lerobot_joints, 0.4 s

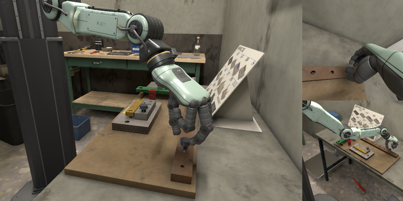R joints -30 36 48 -6 -47 10, 710 363 92, -1 0 -100, 92 38 -1, 34, tips 19 30 149, 31 83 150, 8 83 150, -13 49 79. Torso joints 839. Base. Camera 1065 107 321, -86 39 -33, 41 91 2
{"j1.pos": -29.6, "j2.pos": 36.0, "j3.pos": 47.7, "j4.pos": -5.7, "j5.pos": -47.3, "j6.pos": 9.8, "grip.pos": 29, "thumb_x.pos": 19.3, "thumb_y.pos": 29.9, "thumb_z.pos": 148.8, "index_x.pos": 30.6, "index_y.pos": 82.9, "index_z.pos": 150.2, "middle_x.pos": 8.1, "middle_y.pos": 82.8, "middle_z.pos": 150.0, "ring_x.pos": -13.3, "ring_y.pos": 48.9, "ring_z.pos": 79.5, "t1.pos": 838.8, "forward.pos": 0.0, "left.pos": 0.0, "turn_left.pos": 0.0}

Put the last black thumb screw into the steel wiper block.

{"j1.pos": -29.7, "j2.pos": 36.5, "j3.pos": 43.2, "j4.pos": -6.7, "j5.pos": -42.9, "j6.pos": 10.7, "grip.pos": 17, "thumb_x.pos": 19.4, "thumb_y.pos": 37.6, "thumb_z.pos": 148.8, "index_x.pos": 30.6, "index_y.pos": 73.2, "index_z.pos": 150.3, "middle_x.pos": 8.1, "middle_y.pos": 74.9, "middle_z.pos": 150.0, "ring_x.pos": -13.3, "ring_y.pos": 48.8, "ring_z.pos": 79.0, "t1.pos": 838.8, "forward.pos": 0.1, "left.pos": 0.0, "turn_left.pos": 0.0}
